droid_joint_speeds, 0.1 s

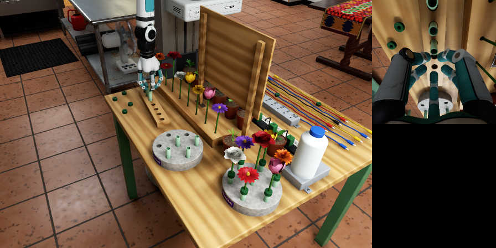R joints 65 45 129 5 6 -98, 213 -325 919, 1 0 -100, 88 47 1, 31, tips 0 -23 147, 22 -7 146, 13 19 146, -14 19 146, -22 -7 146. Torso joints 880. Base. Camera 1276 -750 1578, -68 40 -61, 50 87 1

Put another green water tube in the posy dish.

[0.11, 0.10, 0.01, 0.25, -0.10, -0.41, 0.81, 0.000, 0.000, 0.000, 0.000, 0.000, 0.000, 0.000, 0.000, 0.000, 0.000, 0.000, 0.000, 0.000, 0.000, 0.000, 0.001, 0.000, 0.000, 0.00]
